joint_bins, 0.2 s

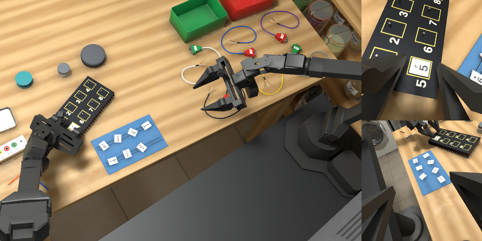R joints 34 -16 132 68 33 94, 314 -172 217, 26 79 -56, 95 -32 -2, 66. L joints 29 31 99 64 29 89, 496 132 48, 27 -64 -73, -92 -39 0, 38. Camera -91 394 1446, 28 -35 -90, -58 -80 13

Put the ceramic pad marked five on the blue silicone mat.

128 128 128 128 128 128 255 128 134 127 134 127 119 147
